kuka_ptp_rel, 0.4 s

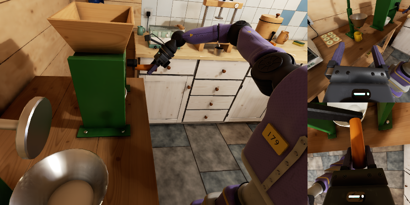R joints 46 104 -62 83 -48 41 -34, 327 -478 169, 63 12 -77, 0 -99 -15, 31. L joints -30 33 72 116 132 -82 113, 218 316 263, 73 -68 -7, -68 -71 -17, 68. Torso joints 401. Camera 414 184 521, -14 -77 -62, -99 11 9

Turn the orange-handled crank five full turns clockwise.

R: PTP_REL {A1 -19.56, A2 2.94, A3 6.52, A4 22.24, A5 -23.10, A6 -23.30, A7 30.01}
R: GRIP(0.0)
L: PTP_REL {A1 0.06, A2 0.11, A3 -0.01, A4 -0.51, A5 0.11, A6 -0.26, A7 -0.23}
